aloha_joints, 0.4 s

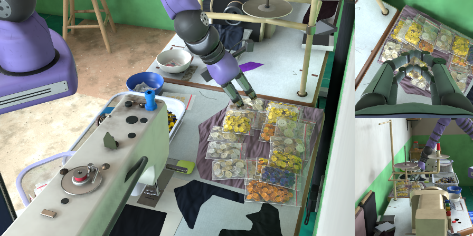R joints 34 41 -10 112 -85 -19 154, 526 -338 857, 50 -14 -85, -26 -97 0, 0, tips 18 -5 148, 18 7 149, -18 6 147, -18 -10 148. Torso joints 540. Camera 6 -1165 1532, 30 74 -60, 91 -41 -5
[0.598, 0.716, -0.167, 1.950, -1.475, -0.331, 2.688, 0.00, 0.018, -0.005, 0.148, 0.018, 0.007, 0.149, -0.018, 0.006, 0.147, -0.018, -0.010, 0.148, 0.540]

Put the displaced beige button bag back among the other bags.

[0.686, 0.892, -0.246, 1.660, -1.849, -0.535, 2.888, 0.00, 0.018, 0.004, 0.144, 0.018, -0.006, 0.143, -0.018, -0.003, 0.143, -0.018, 0.002, 0.143, 0.541]
